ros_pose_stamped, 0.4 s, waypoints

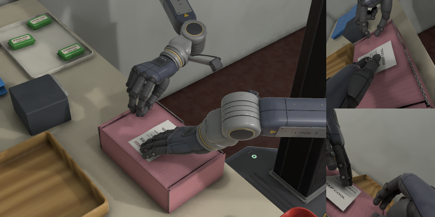R 514 -79 94, 65 17 -74, 72 17 67, 11, tips 15 35 124, 23 61 126, 6 61 125, -10 40 66, -22 39 60. L 518 104 67, -1 4 -100, -29 95 4, 29, tips 55 -104 74, 27 -144 97, -3 -153 101, -18 -145 97, -40 -123 85. Base. Camera 979 613 846, -45 -59 -67, -79 61 0
right_pose: {position: {x: 0.5140, y: -0.0791, z: 0.0942}, orientation: {x: 0.577, y: 0.733, z: 0.286, w: 0.219}}
right_gripper: {position: 0.0113}
right_thumb: {thumb_x: 0.0152, thumb_y: 0.0349, thumb_z: 0.1242}
right_index: {index_x: 0.0233, index_y: 0.0613, index_z: 0.1257}
right_middle: {middle_x: 0.0061, middle_y: 0.0611, middle_z: 0.1255}
right_ring: {ring_x: -0.0100, ring_y: 0.0400, ring_z: 0.0661}
right_little: {little_x: -0.0216, little_y: 0.0386, little_z: 0.0597}
left_pose: {position: {x: 0.5180, y: 0.1044, z: 0.0670}, orientation: {x: 0.149, y: -0.989, z: -0.021, w: 0.001}}
left_gripper: {position: 0.0293}
left_thumb: {thumb_x: 0.0550, thumb_y: -0.1040, thumb_z: 0.0743}
left_index: {index_x: 0.0266, index_y: -0.1435, index_z: 0.0971}
left_middle: {middle_x: -0.0034, middle_y: -0.1530, middle_z: 0.1012}
left_ring: {ring_x: -0.0176, ring_y: -0.1451, ring_z: 0.0974}
left_little: {little_x: -0.0399, little_y: -0.1226, little_z: 0.0852}
base: {forward: 0.0000, left: 0.0000, turn_left: 0.000}

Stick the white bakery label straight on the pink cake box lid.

right_pose: {position: {x: 0.5143, y: -0.0780, z: 0.0922}, orientation: {x: 0.577, y: 0.733, z: 0.285, w: 0.219}}
right_gripper: {position: 0.0154}
right_thumb: {thumb_x: 0.0151, thumb_y: 0.0303, thumb_z: 0.1248}
right_ring: {ring_x: -0.0101, ring_y: 0.0400, ring_z: 0.0662}
right_little: {little_x: -0.0214, little_y: 0.0386, little_z: 0.0597}
left_pose: {position: {x: 0.4717, y: 0.1033, z: 0.0633}, orientation: {x: 0.171, y: -0.985, z: -0.034, w: 0.007}}
left_gripper: {position: 0.0252}
left_thumb: {thumb_x: 0.0558, thumb_y: -0.1035, thumb_z: 0.0751}
left_index: {index_x: 0.0265, index_y: -0.1436, index_z: 0.0970}
left_middle: {middle_x: 0.0032, middle_y: -0.1444, middle_z: 0.1106}
left_ring: {ring_x: -0.0174, ring_y: -0.1446, ring_z: 0.0979}
left_little: {little_x: -0.0399, little_y: -0.1228, little_z: 0.0848}
base: {forward: 0.0000, left: -0.0001, turn_left: 0.000}
